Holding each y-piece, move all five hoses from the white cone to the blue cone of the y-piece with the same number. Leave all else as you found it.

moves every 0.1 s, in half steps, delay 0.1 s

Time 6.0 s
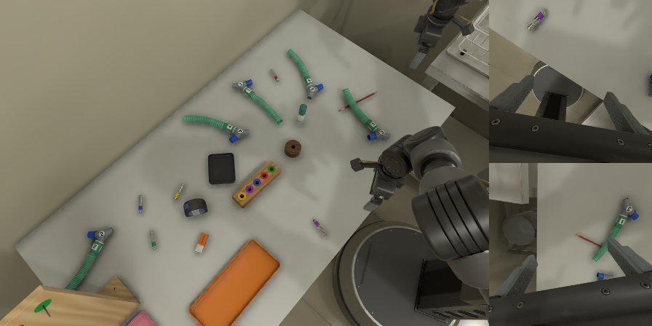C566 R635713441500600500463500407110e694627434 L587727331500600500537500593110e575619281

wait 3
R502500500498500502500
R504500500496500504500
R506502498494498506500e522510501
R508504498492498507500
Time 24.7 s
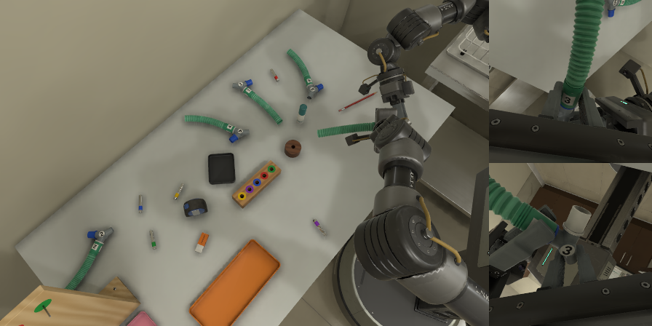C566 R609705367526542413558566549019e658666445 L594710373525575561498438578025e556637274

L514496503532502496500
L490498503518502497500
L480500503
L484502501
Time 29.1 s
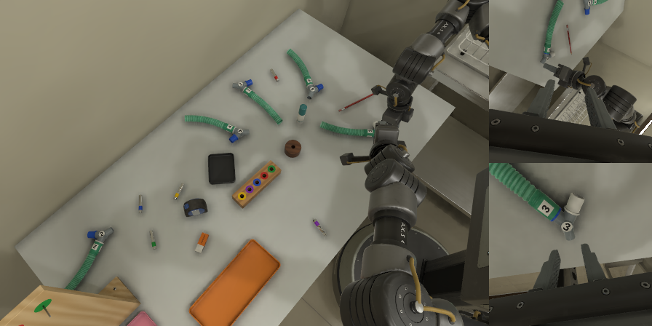C566 R623754393520597484562500578034e649663442 L587696359527564572498425566048e549635251

hold
hold
R485476509504508500508 L494498500498498500500
R467456522510518499500 L486498501498496500500
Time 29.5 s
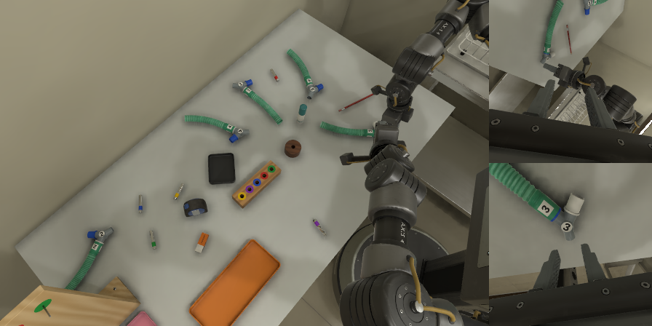C566 R622753393520597484564499577034e649662442 L587696359526564572497426567048e550634251

R435450544520536499500e475440478 L474496506494494498500
R410458565528552498500e456440467 L459494508492490496500
R391468575530560500500e444450461 L453492509490488495500e510486505
R389482579532562502500e435462454 L451492509490488495500e510486507
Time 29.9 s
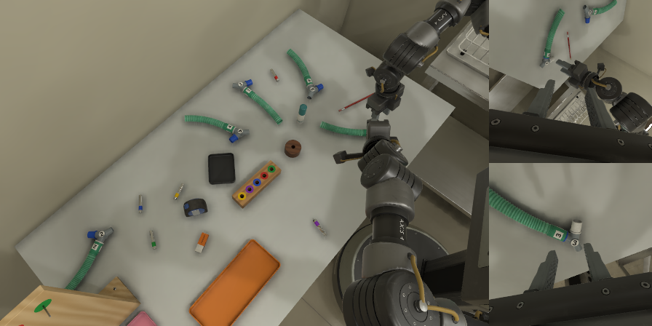C566 R608744403518598493582489556042e645653439 L581696360524566571493429570048e550634252

R387490581532564506500e429476452 L453490513490488495500
R385496583534566508500e425494451 L453492511490488495500
R385506581531566510500e423514451 L451492511490488495500
R387516579531564514500e421528449 L451492509490488497500
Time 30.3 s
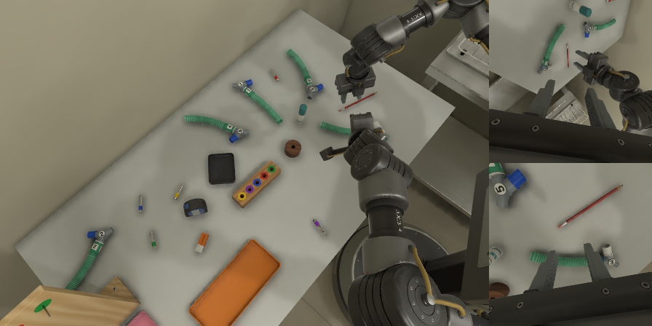C566 R585742420515599507598484511042e631648429 L571694363521571568484434574048e552631253

R389530579531562516500e417544443 L453492511490488497500
R397540574529558516500 L457492509492488498500
R425546553521542513500 L470494506494490498500
R456546531513524509500 L482498503
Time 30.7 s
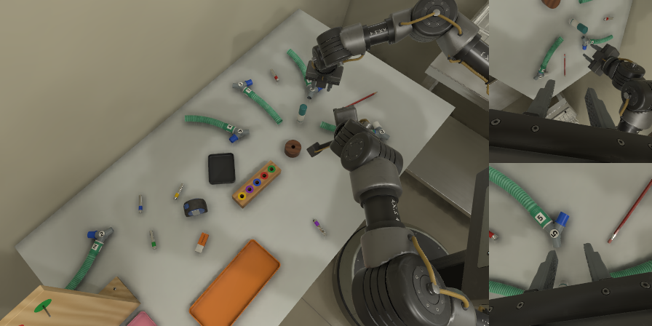C566 R562749436511597522593497464042e611660415 L561692365516575564476440576048e553630257

R483532513506510504500 L494498502498498500500
hold
R502502500502500502500
hold
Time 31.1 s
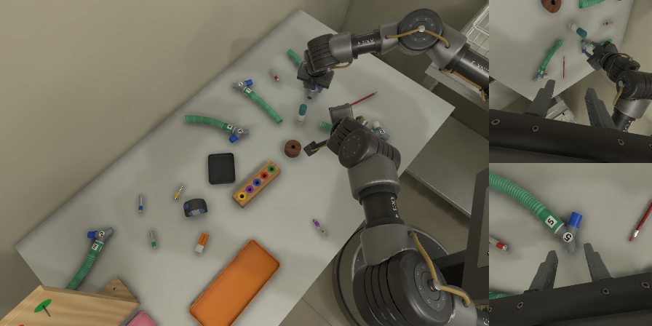C566 R560753438510597524592500460042e609663413 L560692365516575564475441576048e554630257

R500500500
R498514502
R496538502 L500500500
R496556500
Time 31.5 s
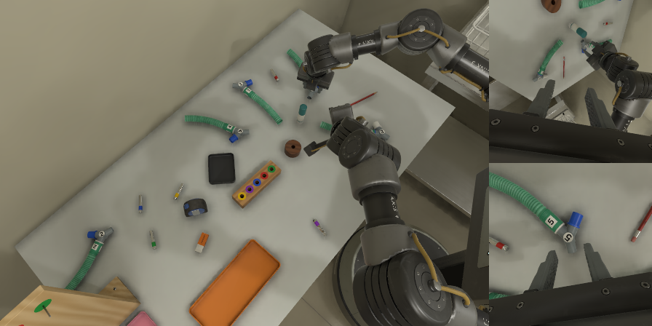C566 R559755438510597524592501460042e609664414 L560692365516575564475441576048e554630257

R496556500
R500546500
R500532500
R500516500500500500460
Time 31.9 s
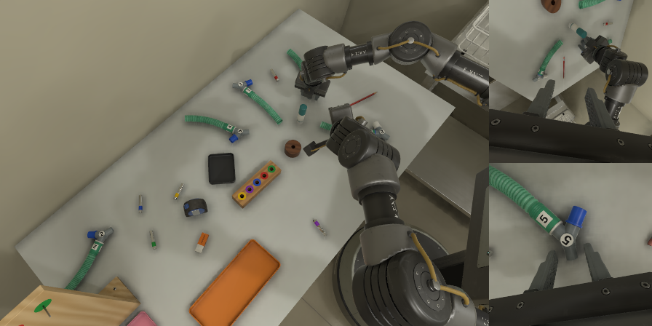C566 R559767438510597524592500460042e606673412 L560692365516575564475441576048e554630257

R502506500500500500460
R500502500500500500460
R500500500500500500469
hold
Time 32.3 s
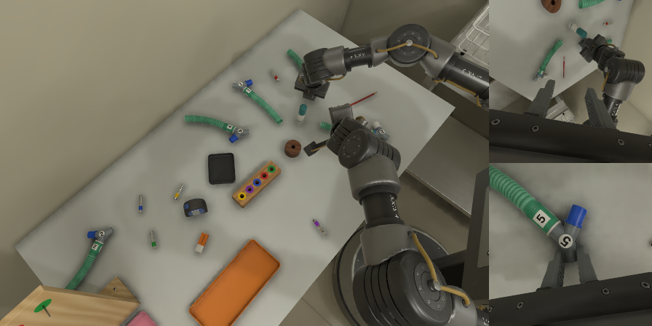C566 R559768438510597524592500460019e606674412 L560692365516575564475441576048e554630257

hold
R500484500
R500454500 L498500500
R503420488494494500500 L496498500
R506394468484482497500 L494496498
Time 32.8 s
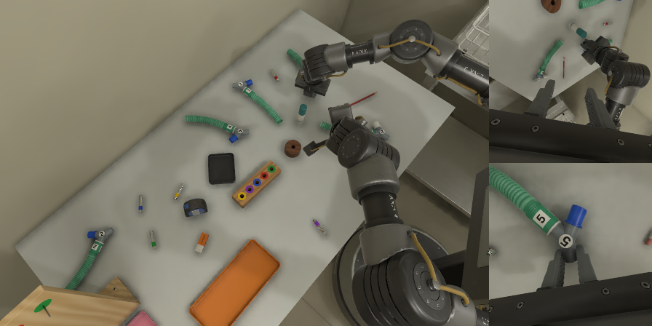C566 R559759438510597523592500461019e608668413 L560692365516575564475441576048e554630257

R509384444472466494500 L492494498
R513388425462454494500 L490494499
R513398413456446497500e535420510 L490494501
R516406407454442501500e538424508 L490496501
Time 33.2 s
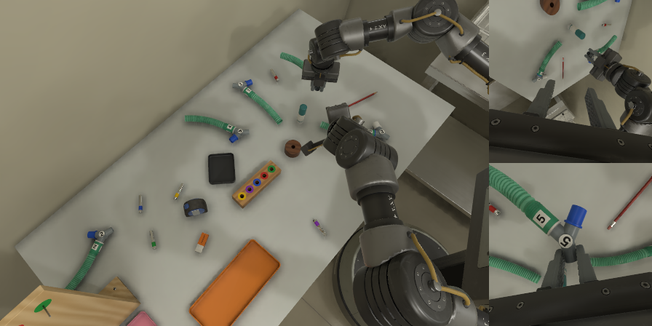C566 R561739426509599506599492486019e613655416 L558691365516575564475441576048e554630257

R518414407454442505500e537438510 L490496499
R518420407453442509500e537456514 L492496500
R514422407453442515500e537468518 L492496500
R514424407453444519500e539476520 L492496500
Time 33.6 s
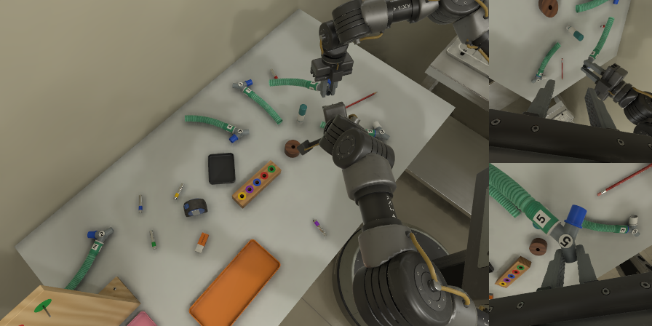C566 R564722407507597478596500529019e620642418 L556690365516575564475441576048e554630257

R514426407452446523500e539484524 L490496499
R516428407454448527500e536498530 L492496500
R516430409454450531500 L494496500
R516432409454450535500 L492496502
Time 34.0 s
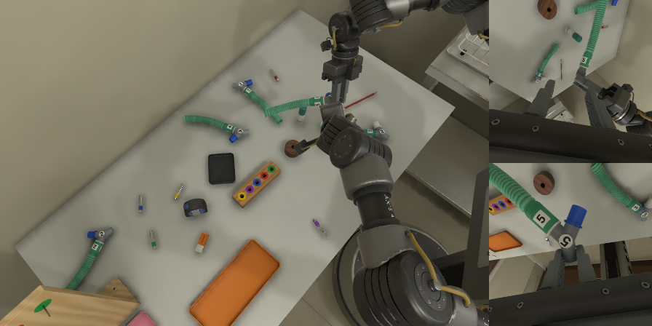C566 R567707389504587451576529558019e628638423 L554689365516575564475440576048e554630257

R513440419460458534500 L492496502
R510454438470470528500
R506472460479482519500
R503488482489492509500 L498500498
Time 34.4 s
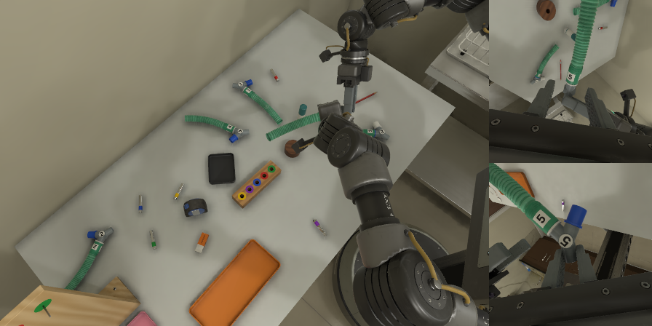C566 R569696374502573432550558564019e634642429 L553689366516575564475441576048e554629257

hold
hold
hold
hold
L505512514
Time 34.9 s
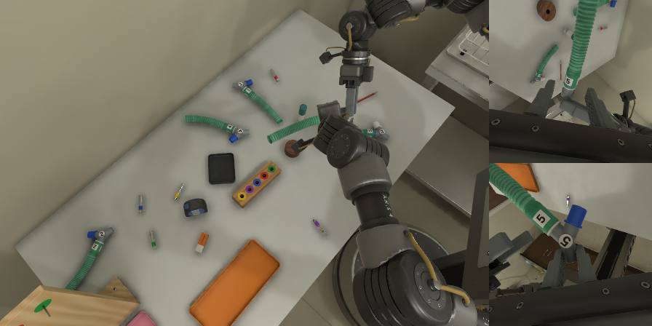C566 R569695373502571430548561563019e635644430 L553689365516575564475441576048e554630257

L508528529502500500500
L512540539
L510542539
L508536533
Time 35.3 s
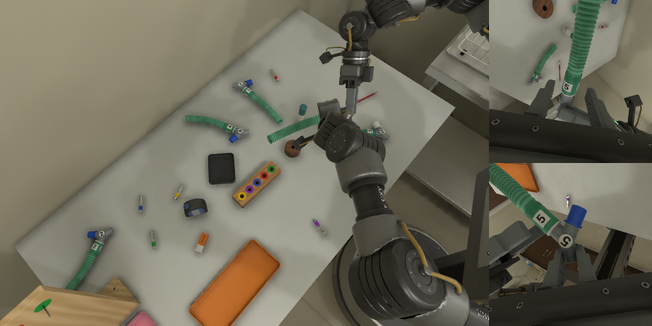C566 R569695373502571430548561563019e635644430 L555695371516575564475440576048e553633262

L507524520
L503512510
hold
hold
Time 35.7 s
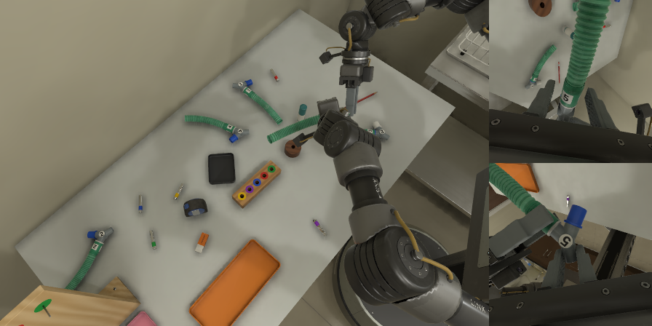C566 R569695373502571430548561563019e635644430 L556700375516575564475440576048e554636267

L500498498500500500460
L500498500500500500460
L500498500500500500460
L500500500500500500470
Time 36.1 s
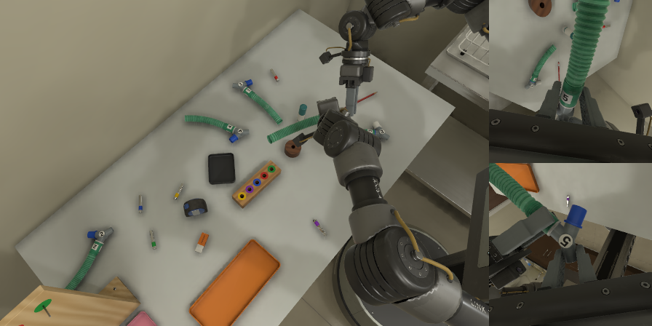C566 R569695373502571430548561563019e635644430 L556699375516575564475440576026e554636267

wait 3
L490500495500500502500
L480502493500498504500
L470502492498496504500
L465504490498496504500
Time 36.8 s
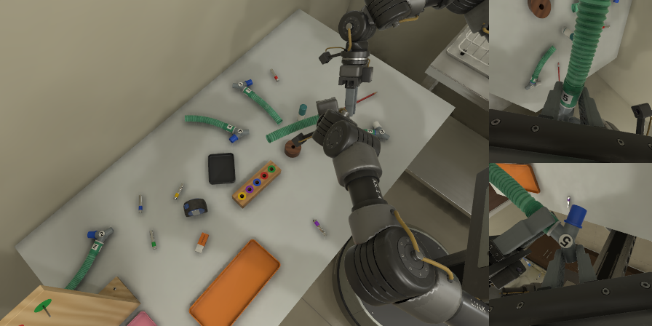C566 R568695373501571430547561563019e635644430 L555699375516575564476440576025e554636267

L463504490
L463506488
L472502492
L486500495500498502500
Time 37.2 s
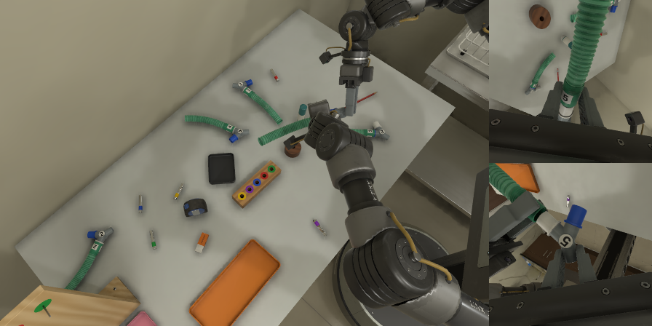C566 R569695373502571430548561563019e635644430 L548700373513576564475440576025e553637266

hold
hold
L500500500
hold
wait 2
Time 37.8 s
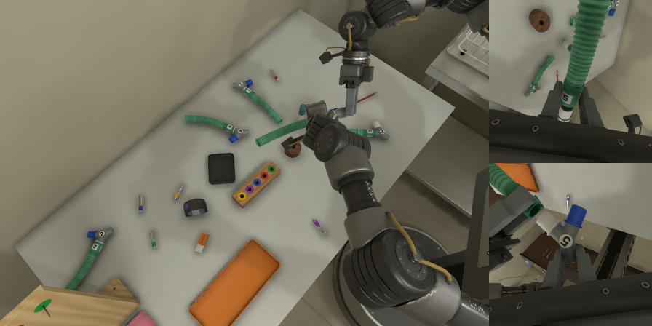C566 R569695373502571430548561563019e635644430 L547700373512576564475440576025e553637266

R500500500498494506500 L502504504503506490500
R502502502495488514500 L504510508507514480500
R502504504493484522500 L505516512510520471500
R502506504490480525500 L507520516512524463500
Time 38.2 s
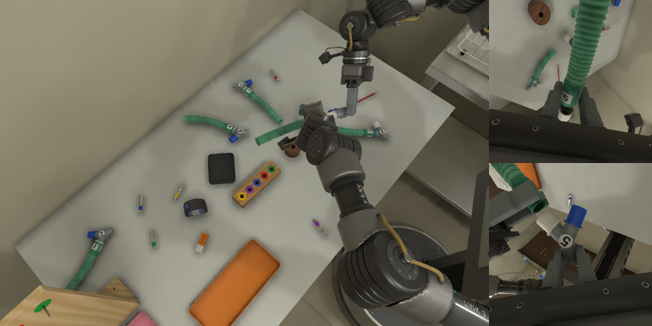C566 R569695373501570429540565564019e636644431 L548701374523572565475440576025e551640266

R502504504490478527500 L511520519513524459500
R502504504490478529500 L515518517511522457500
R502504504490478529500 L519514515509520454500
R502504504490478527500 L519512513507520454500
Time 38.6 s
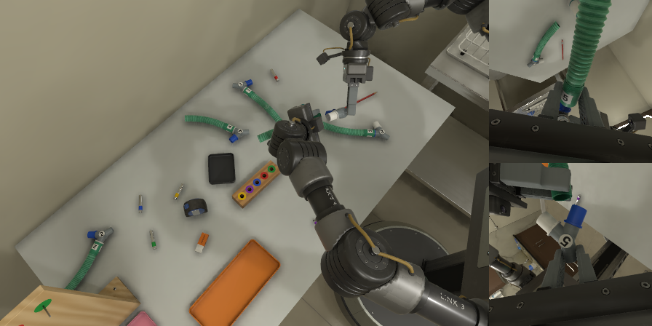C566 R570696374499565424515575564019e639647434 L550705378553556564469443576025e548656271

R500504504493484520500 L515510511506516464500
R500502502495490514500 L512508507504510474500
R500500500498494508500 L508502502501504486500
hold
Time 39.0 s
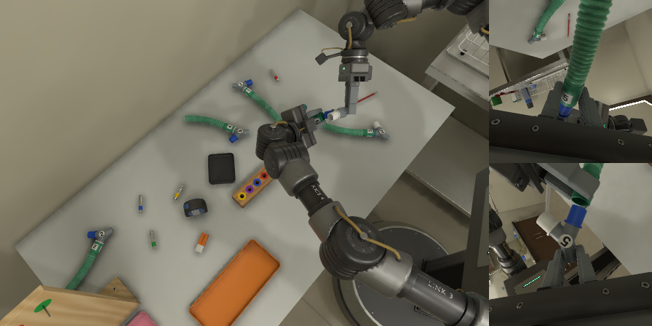C566 R570697375499561421498579561019e640649435 L553707380571539559464448578025e551671281

hold
hold
hold
hold
L504496498498498498500
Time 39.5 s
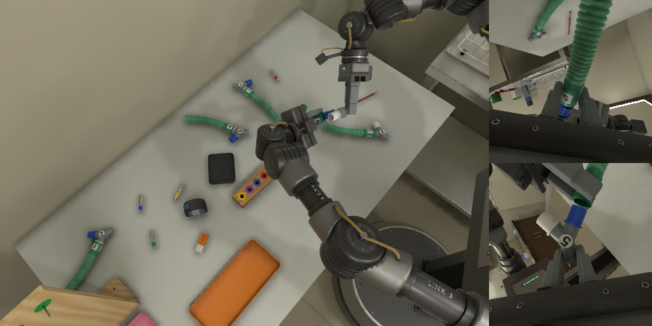C566 R570697375499561421497579561019e640649435 L553707380571539559464449578025e551671281

L506494496496496496500
L506494496
L506494498
L504494502
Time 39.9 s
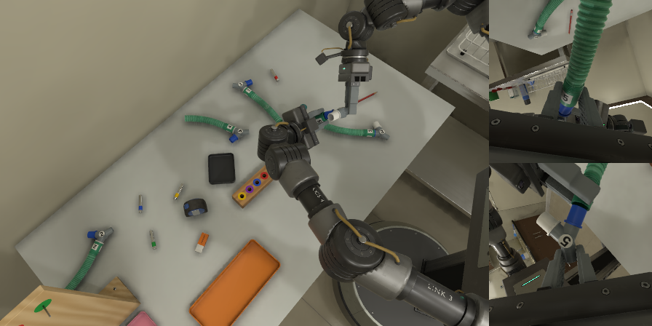C566 R570697375499561421497579561019e640649435 L555706379571538559461451578025e550671279

L502494504502502502500
L502494502506506506500
L504494502507508508500
L506494500511512513500
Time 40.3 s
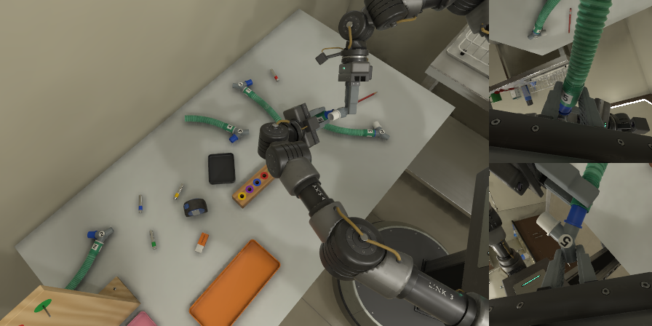C566 R570697375499561421497579561019e640649435 L555705380571539558466447578025e550670280

L510494499511516515500
L512496497493520514500
L512496495475524511500
L512494497478518507500
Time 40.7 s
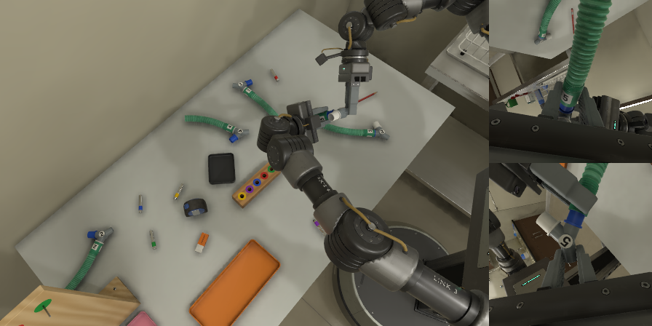C566 R570697374499561421497579561019e640649435 L556705379574546550479445581025e553667284

hold
hold
hold
hold
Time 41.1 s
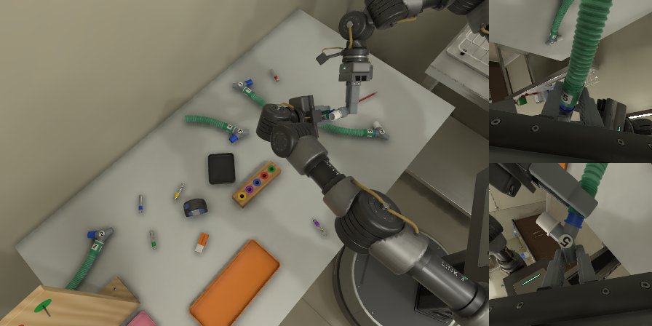C566 R570697374499561421497579561019e640649435 L557704379575551542485451586025e559666292

hold
hold
L516490497506496496500
L526482494514492495500
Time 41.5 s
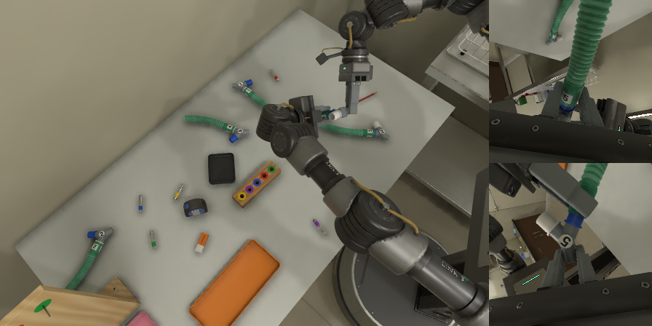C566 R570697375499561421497579561019e640649435 L557704379575550543485450586025e559666292

L526480494522486495500
R494504500 L524482497528484494500
L522484501533484490500
L522484503535484490500
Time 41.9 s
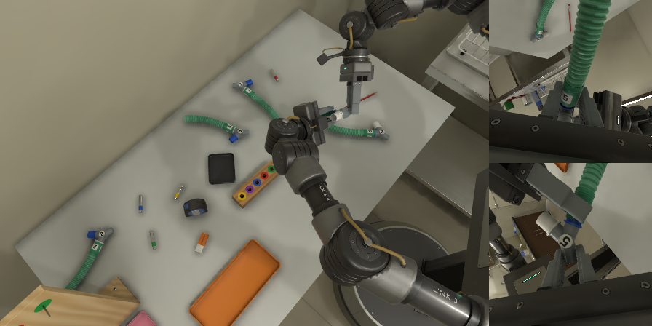C566 R571696374501560420496580560019e640649435 L559702378570541559473438574025e549665277

L518484501531486492500
L518484499524490493500
L522486499506504498500
L522488499488516501500
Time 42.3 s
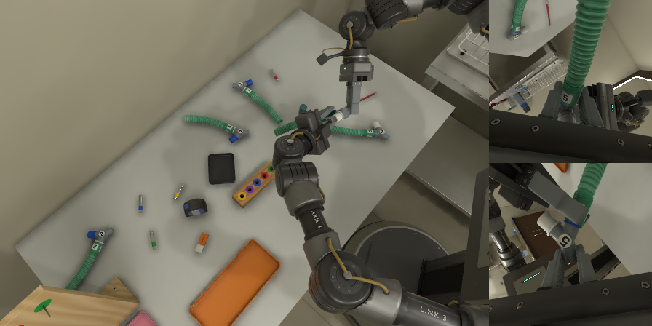C566 R571696374501560420496580560019e640649435 L560701378564528572464429560025e543673265

L524490499476524503500
L522494499472524502500
L504502502480518501500
L486512505
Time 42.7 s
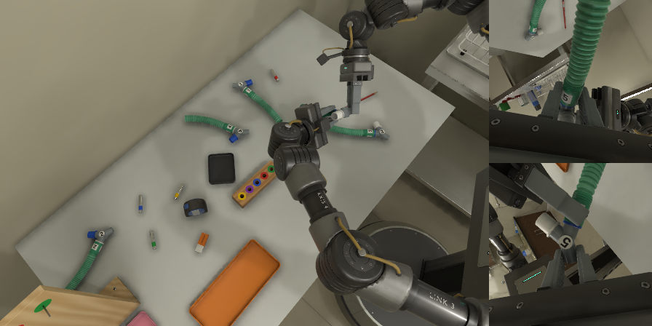C566 R571696374501559420496580559019e640649435 L560701378570540559474438574025e547666273

L484514505
hold
hold
hold
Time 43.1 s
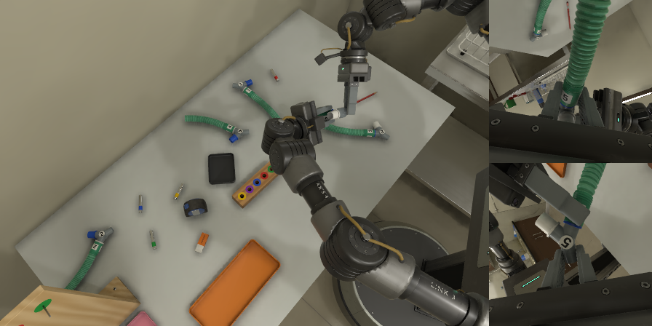C566 R569698375499561421498579561019e640650435 L558703379573540555476439576025e550667279

L500498498
L502496496500498500522
hold
hold
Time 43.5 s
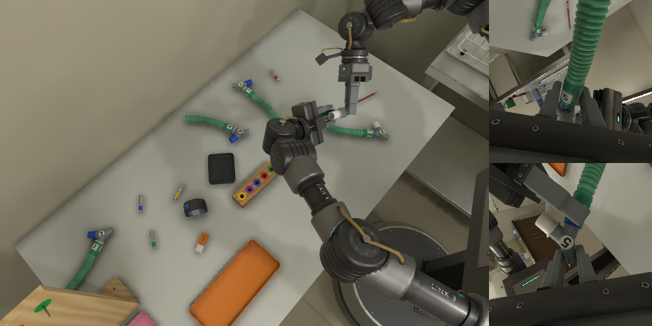C566 R570697375499561421498579561019e640649435 L559702379572540556476439575037e550667278

hold
L496498498
L479488485
R500502502502502500500 L458478467
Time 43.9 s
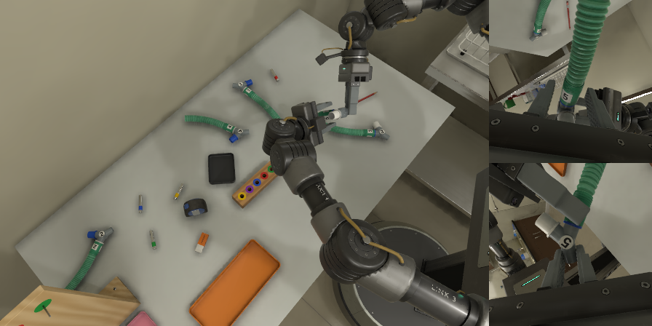C566 R570697375499561421497579561019e640649435 L557702378572540556476439575047e549666277

R497514520510506495500 L439468454
R495532544523512489500 L433466452
R493556576537522484500 L452476467
R492574602549530483500 L479492487
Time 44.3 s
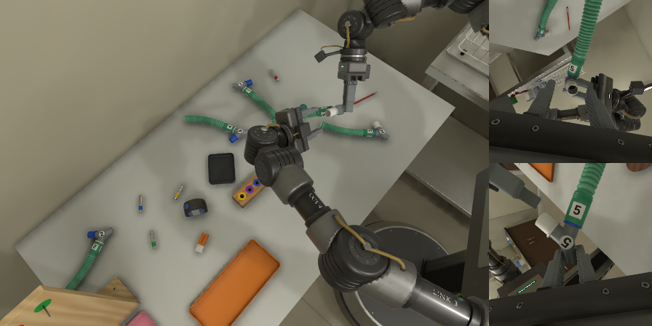C566 R569704383497572431508569572019e639646433 L545696369572540556475439575047e548663274

R493584616555536483500
R493586616557538483500
R491590616555540487500
R489590612553540491500
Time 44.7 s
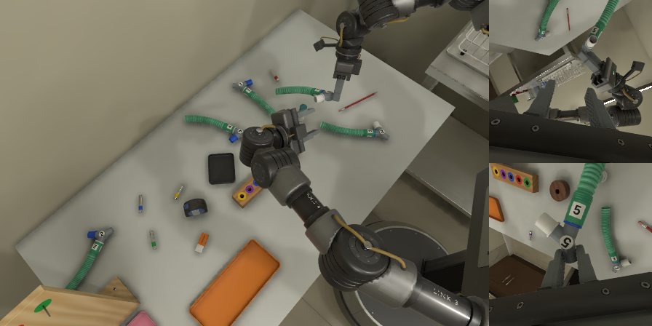C566 R567719404493591459533540585019e637643431 L545695369572540556476439575047e548664274

R491592610550540495500
R492594606550538499500e476548503
R492598598546536503500e479564509
R495602590542534505500
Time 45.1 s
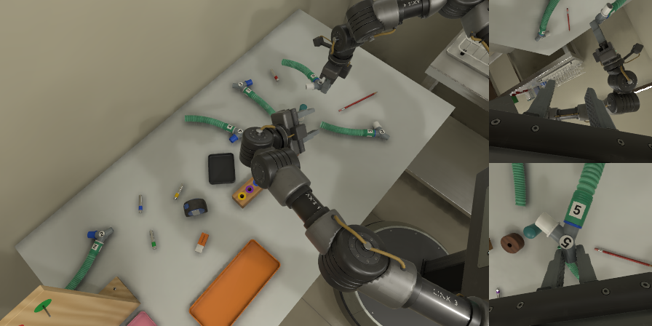C566 R566738426490599495557510582019e632648430 L545696369572540556475439575047e548664274

R496606570534528504500
R495602548524518503500
R497586524514510503500
R500564508
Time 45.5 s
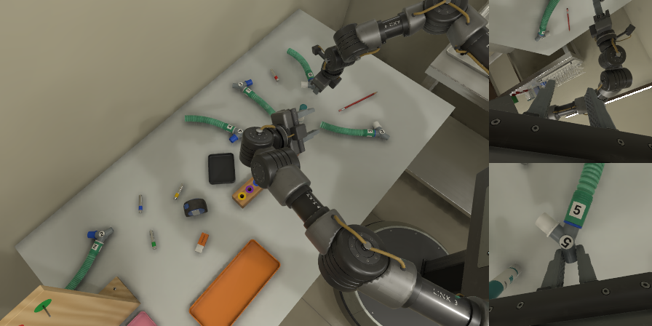C566 R565761440489598518570494571019e626664430 L545696369572540556475439575047e548664274

R500542500e500536504
R502528498500500502515e504532506
hold
hold
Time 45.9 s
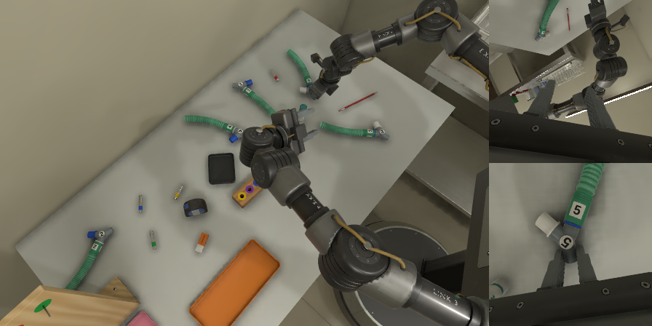C566 R565767440488597519571495570023e626670431 L545695369572540556475439575047e548664274

hold
R500498500
R500486500
R500468500
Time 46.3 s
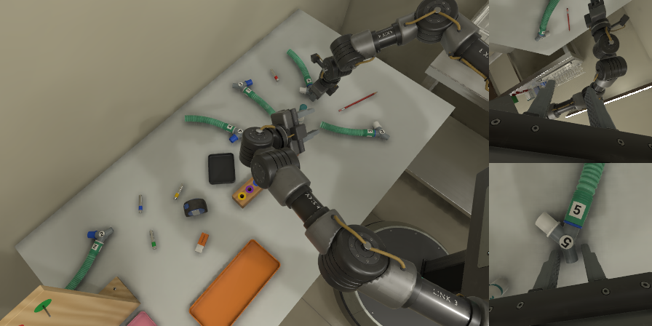C566 R565767440488597519571495570034e626670431 L545696369572540556475439575047e548664274

R500444498
R500424498
R500406500
R500400500
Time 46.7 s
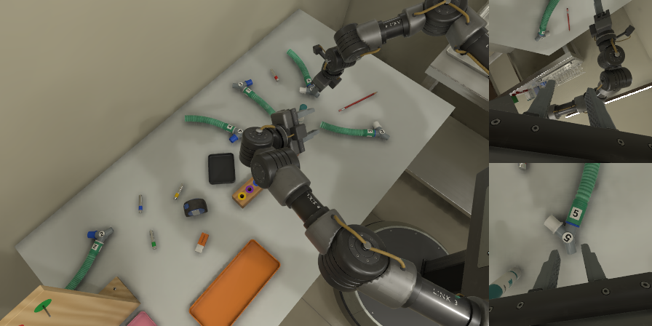C566 R565752440488597519571495570034e629661432 L545696369572540556475439575047e548664275

R500408498
R500430498
R500460500
hold
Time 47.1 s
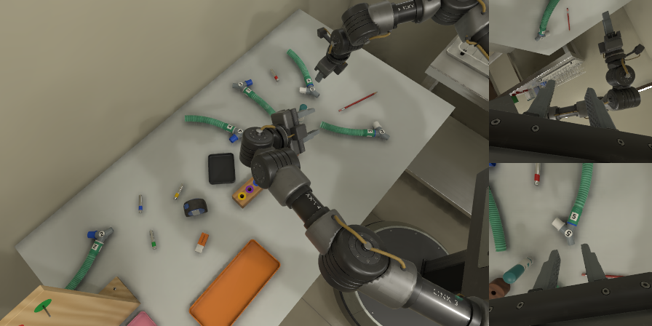C566 R565737440488597519571495570034e631653431 L545695369572540556475439575047e548664275

hold
hold
hold
B503500500
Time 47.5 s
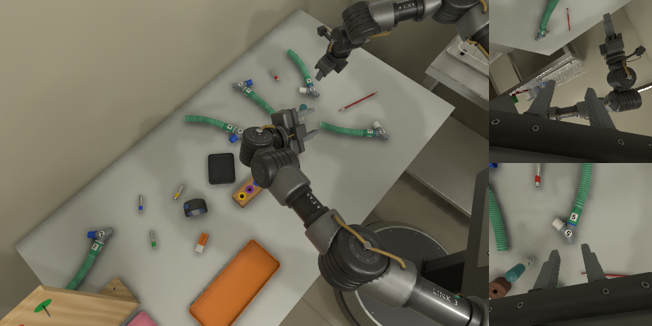C566 R565737440488597519571495570034e631653431 L545696369572540556475439575047e548664275

B512500500
B524500500
B536500500
B548500500
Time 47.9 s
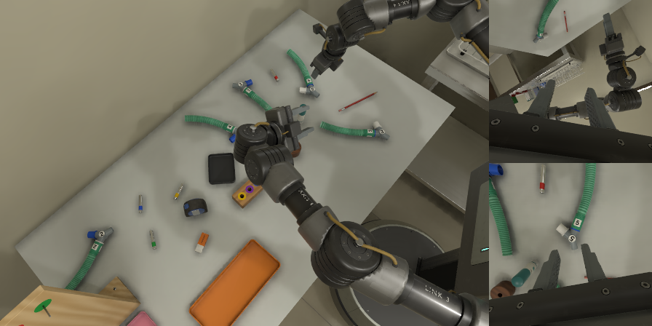C566 R559736442488597519571495570034e627653433 L539695371572540556476439575047e544664276

B556500500
B560500500
B562500500
B562500499
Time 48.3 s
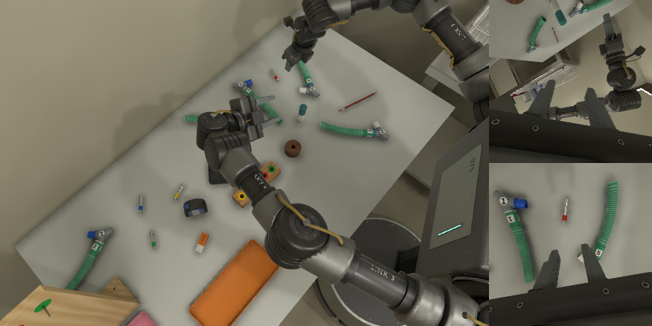C566 R536737451488597519571495570034e606653442 L516696381572540556476439575047e523664285

B559500499
B552500500
B543500500
B532500500
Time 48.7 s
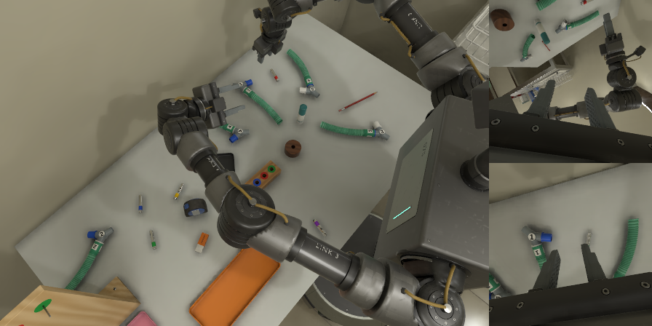C566 R514738461489598519571495570034e583653451 L493696390573540556475439576047e499664295

B520500500
hold
hold
hold
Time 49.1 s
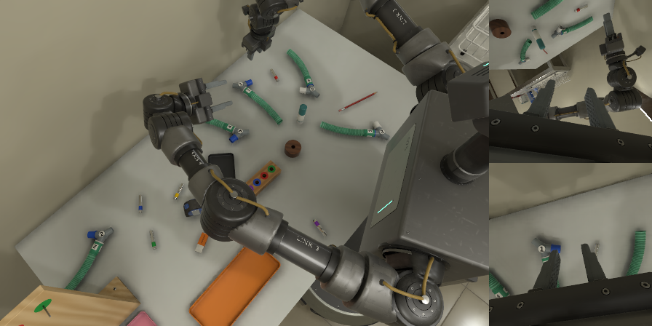C566 R508737463489598519571495570034e574653454 L487696393573540556476439575047e491664298

hold
hold
hold
hold
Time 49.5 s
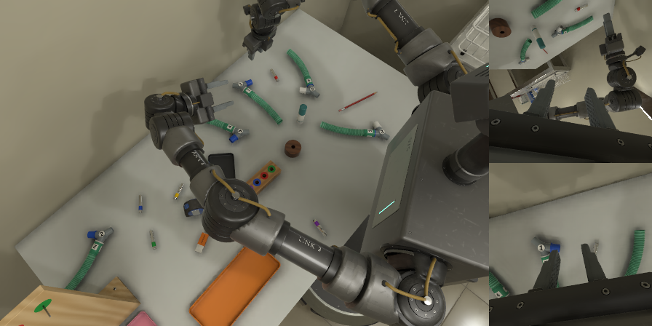C566 R508737463488597519571495570034e574653454 L488696393572540556476439575047e491664298

hold
R494500500498514502508 L504502502490492493500
R486502501494530504500 L506506506479482485500
R480504497492544506500 L507508508468474474500
